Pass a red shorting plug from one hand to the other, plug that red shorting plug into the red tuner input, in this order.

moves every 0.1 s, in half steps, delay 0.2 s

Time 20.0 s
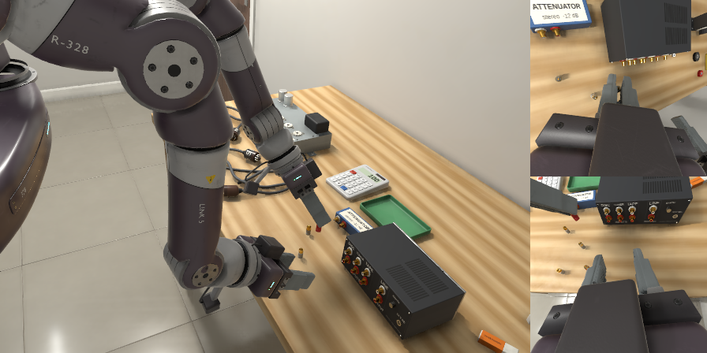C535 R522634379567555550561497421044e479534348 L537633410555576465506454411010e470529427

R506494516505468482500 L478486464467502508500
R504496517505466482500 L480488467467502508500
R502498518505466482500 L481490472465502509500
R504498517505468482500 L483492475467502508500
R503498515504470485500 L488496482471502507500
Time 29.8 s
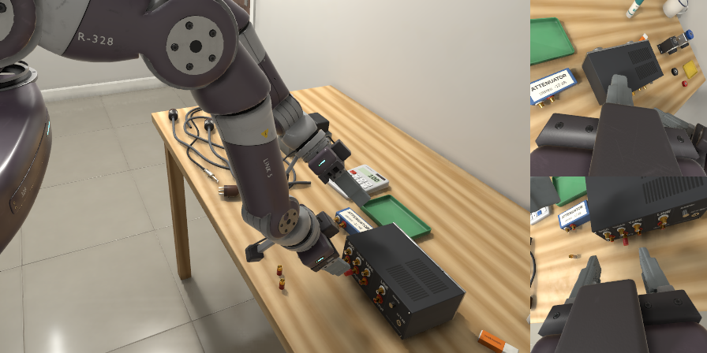C535 R538633389554574540538521410060e481526355 L555620414571559462479466408000e470532430

R494488499 L491492508
hold
hold
hold
hold
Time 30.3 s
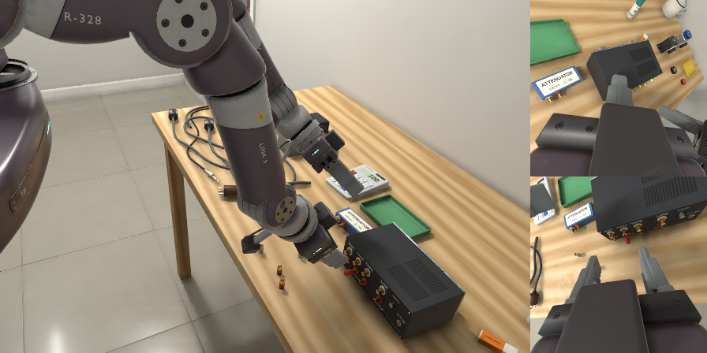C535 R537630388554574540538521410060e480523355 L554618416571559462479466408000e470529431

hold
hold
hold
hold
hold
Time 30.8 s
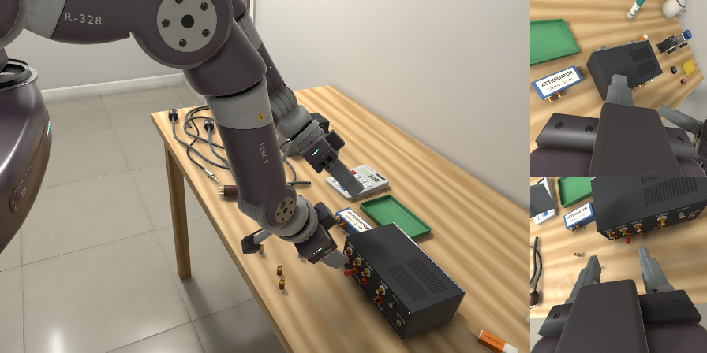C535 R537630388554574540538521410060e480523355 L554618416571559462479466408000e470529431

hold
hold
hold
hold
hold
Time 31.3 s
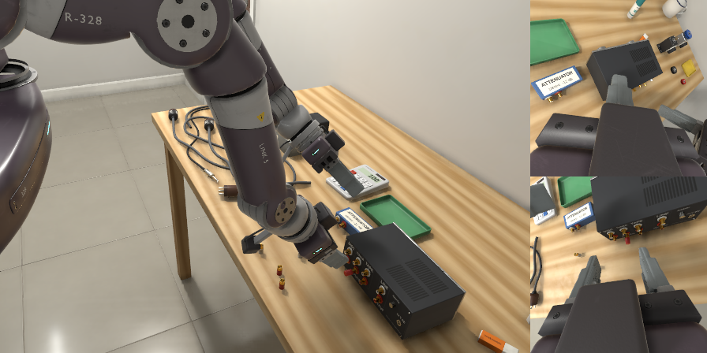C535 R537630388554574540538521410060e480523355 L554618416571559462479466408000e470529431

done
